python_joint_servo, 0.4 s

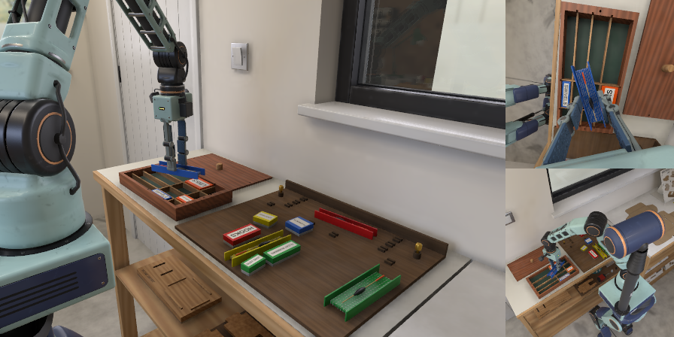R joints -42 29 -7 104 4 48 98, 422 284 108, 0 -1 -100, 91 41 0, 36. Torso joints 343. Base. Camera -46 -588 433, 61 72 -34, 76 -65 1
arm.servo_j([-0.728, 0.502, -0.124, 1.808, 0.074, 0.838, 1.717])
arm.gripper.move(0.036)
torso.move(0.343)
base.move(0.000, 0.000, 0.000)

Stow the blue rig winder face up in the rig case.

arm.servo_j([-0.859, 0.597, -0.179, 1.653, 0.123, 0.900, 2.073])
arm.gripper.move(0.026)
